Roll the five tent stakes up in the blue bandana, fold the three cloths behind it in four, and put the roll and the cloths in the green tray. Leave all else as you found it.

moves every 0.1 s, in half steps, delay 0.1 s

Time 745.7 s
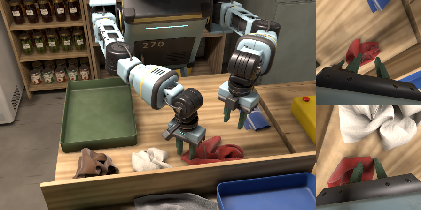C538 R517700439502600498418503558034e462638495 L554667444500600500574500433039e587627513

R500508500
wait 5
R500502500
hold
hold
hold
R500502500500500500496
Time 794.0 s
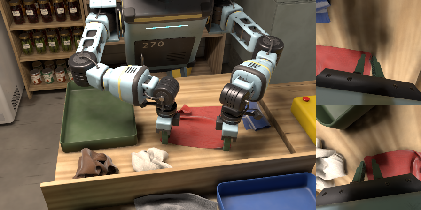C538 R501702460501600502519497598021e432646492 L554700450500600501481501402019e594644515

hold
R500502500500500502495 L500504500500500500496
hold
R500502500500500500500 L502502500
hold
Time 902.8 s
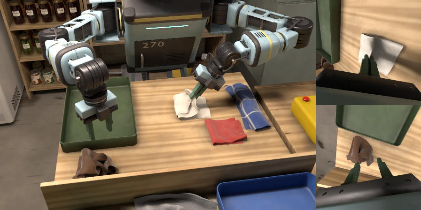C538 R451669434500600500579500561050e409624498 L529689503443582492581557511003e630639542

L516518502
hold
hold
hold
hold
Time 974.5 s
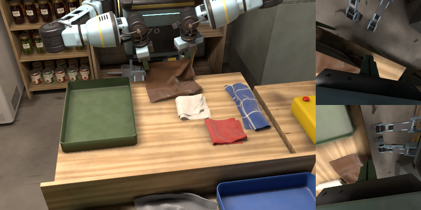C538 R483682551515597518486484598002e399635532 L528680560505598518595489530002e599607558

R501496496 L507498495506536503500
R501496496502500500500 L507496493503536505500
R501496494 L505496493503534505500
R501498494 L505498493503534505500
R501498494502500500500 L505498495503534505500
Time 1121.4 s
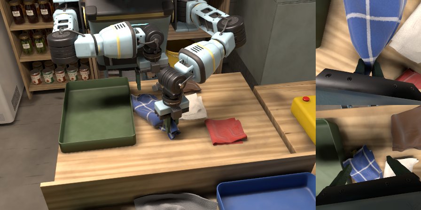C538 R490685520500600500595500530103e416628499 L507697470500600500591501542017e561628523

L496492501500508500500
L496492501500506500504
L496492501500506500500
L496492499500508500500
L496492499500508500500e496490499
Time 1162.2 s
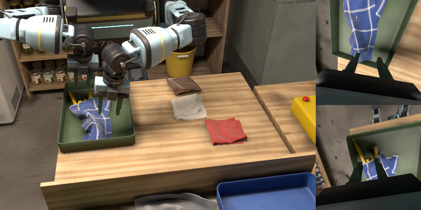C538 R422680517484598512597513521035e355610504 L453674467480598497597521513050e525620515

R534520505487506480500
R532520504489506480500
R528522502488508482496
R522526501491506489500
R516526502e513508492
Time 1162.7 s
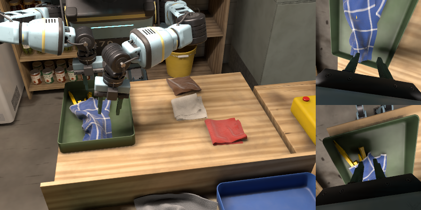C538 R431686518503600501599497513028e356613503 L453674467480598497597521513050e525620515

R510528501e515508492
R508530503500500500496
R508530503
R508528501
R506518501
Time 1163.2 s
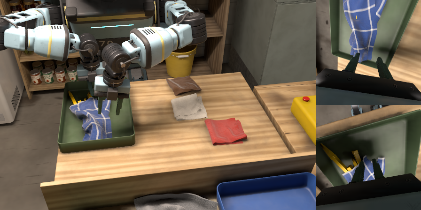C538 R433693519504600500599496513024e360616501 L453674467480598497597521513050e525620515

hold
hold
hold
R500506500
R500514500
R502518502
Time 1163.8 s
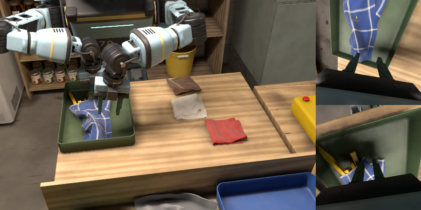C538 R434696519504600500599496513024e361618500 L453674467480598497597521513050e525620515

R502518502
R502516502
R502516502
hold
R500506500502500500497
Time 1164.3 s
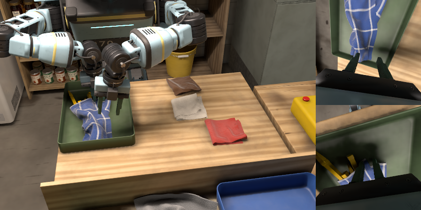C538 R434700520504600500599497513024e362621499 L453674467480598497597521513050e525620515

R500506500
R500506500500500498500
hold
hold
hold
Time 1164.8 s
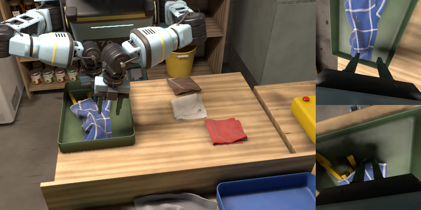C538 R434700520504600500599496513022e362621499 L453674467480598497597521513050e525620515

R500506500500500500503
hold
R502506500
R504506501500500498491
hold
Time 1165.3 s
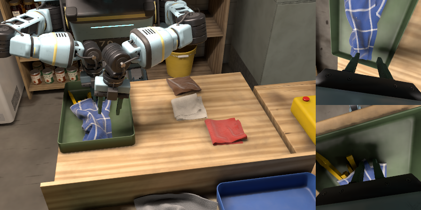C538 R435700520504600500599497513017e363621499 L453674467480598497597521513050e525620515

R504506501502500500495
R506506501
R506506501500500498495
hold
R502504500
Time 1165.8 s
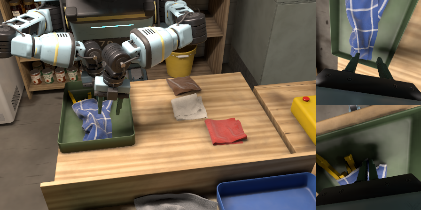C538 R436700520504600500599496513006e364621499 L453674467480598497597521513050e525620515

R502506500500500500495
hold
hold
hold
hold
R500498500
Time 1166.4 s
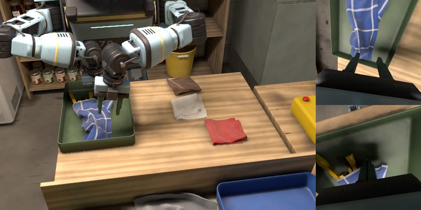C538 R436700520504600500599496513002e364621499 L453674467480598497597521513050e525620515

R498490500
R496486497e495482505
R496482497e493484505
R496482497e493488505
R496484497
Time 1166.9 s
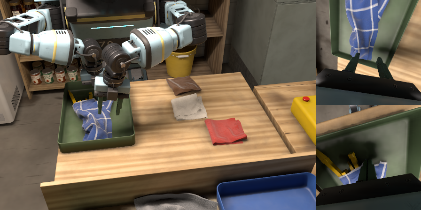C538 R435697519504600500599496513002e363619500 L453674467480598497597521513050e525621515

R498492498
R500496498
hold
hold
R489486494501500496500
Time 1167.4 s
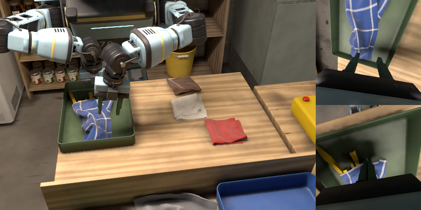C538 R435695519504600500599496513002e362617500 L453674467480598497597521513050e525621515

R480472487501500492500
R474466484501500490500
R476466485503498492500
R476466485503498492500
R476466485501500492500
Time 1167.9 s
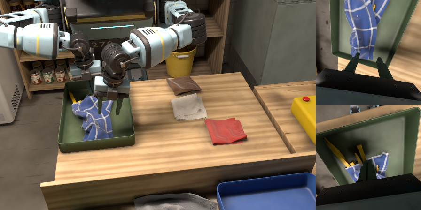C538 R429687515512599502598488513002e348616506 L453674467480598497597521513050e525621515

R474468484501500492500
R474470482501500490500
R470476480502500488500
R466480479502500488500e445508537
R465484477502500488500e446508539
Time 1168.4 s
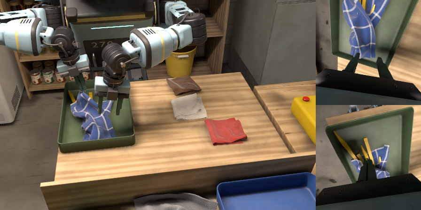C538 R421679510521598503597478513002e333617515 L453674467480598497597521513050e525620515

R465486477502500486500
R465488477504500486500
R465486477504500486500
R465488477502500486500
R464492479502500486500
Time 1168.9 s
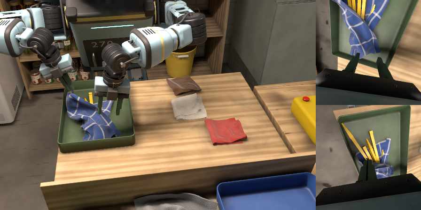C538 R412676504533594505594467512002e322621523 L453674467480598497597521513050e525620515

R468500480502500486500
R472506480502500486500
R474510482502500486500
R474514482502500486500
R474514482502500484500
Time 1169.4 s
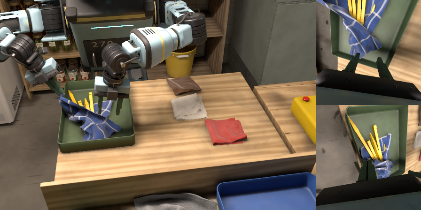C538 R404677498545589506588455512002e314628533 L453674467480598497597521513050e525620515

R472514482502500484500
R474514482502500486500
R476512485502500486500
R485508492
hold
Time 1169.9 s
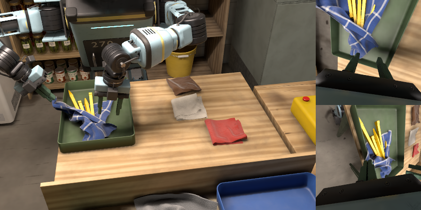C538 R397680494557582507581443511002e309633541 L453674467480598497597521513050e525620515

R500500498500500500500
hold
R500500500
hold
L500504502500492498500
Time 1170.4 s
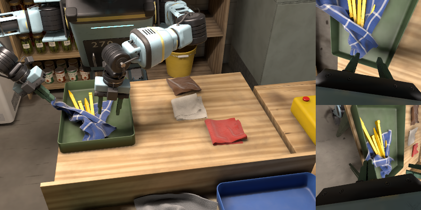C538 R397680494557582507581443511002e309633541 L453674467480598497597521513050e525620515

L501510504503478496500
L501512504505470495497
L501514504505466495500
L501514504503466494500
L503514506503466494500
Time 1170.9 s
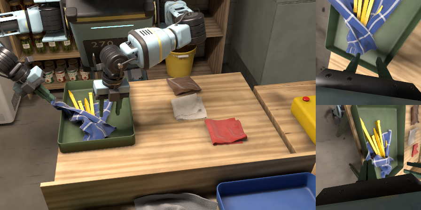C538 R397680494557582507581443511002e309633541 L453677468485599496591516539047e524620515

L503514506505466495500e494490501
L501514506505466495500
L501512506503466494497
L501514506503466494500
L501514506505466495497
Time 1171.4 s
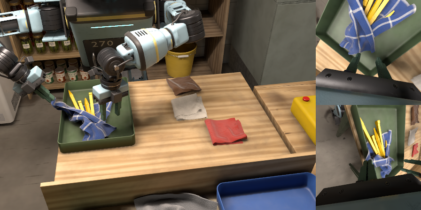C538 R397680494557582507581443511002e309633541 L453681470491599495574510567044e522618515

L501516506505466495500
L503514506505466495500
L503514506505466495500e488492500
L501514506503466494500
L501514506503466494500
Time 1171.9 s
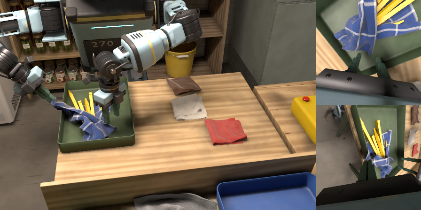C538 R397680494557582507581443511002e309633541 L454685472497600497549504587042e519617515

L501518506503474496497
L501524504502488498500
L500526502
L500526502
L500528502
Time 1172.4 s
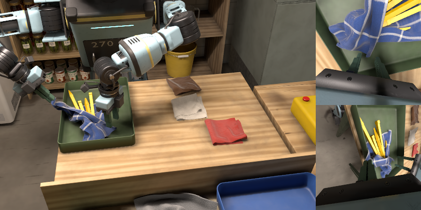C538 R397680494557582507581443511002e309633541 L454691473499600498538502592039e518620514

L500528502
L498528502
L498528502
L500522502
hold
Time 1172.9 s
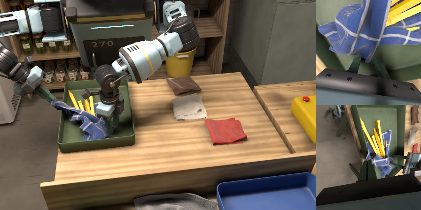C538 R397680494557582507581443511002e309633541 L454698473499600498538502592039e517624514

hold
L500500500
hold
hold
hold
L500500500500500500494
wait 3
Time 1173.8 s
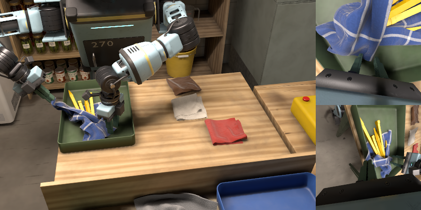C538 R397680494557582507581443511002e309633541 L454699473499600498538502592033e517624513

L500500502500500500493
hold
hold
L502502500500500500491
hold
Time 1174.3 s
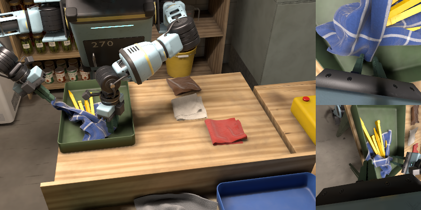C538 R397680494557582507581443511002e309633541 L454699473499600498538502592017e518624514

hold
hold
L500500500500500500494
L500500502
L500502502500500500496
hold
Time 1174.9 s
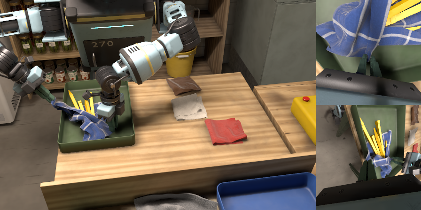C538 R397680494557582507581443511002e309633541 L454699474499600498538502592007e518624514

L500502500
hold
hold
hold
hold
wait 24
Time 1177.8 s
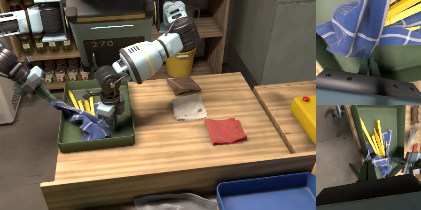C538 R397680494557582507581443511002e309633541 L454699474499600498538502592006e518624514

hold
hold
hold
hold
hold
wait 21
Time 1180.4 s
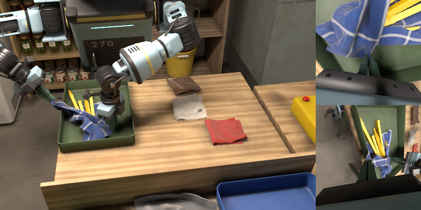C538 R397680494557582507581443511002e309633541 L454699474499600498538502592006e518624514

L497488494500504502500
L493476489497510504500e500486502
L490470487497512506495e500484502
L490468487497512508500
L490468487497512508500
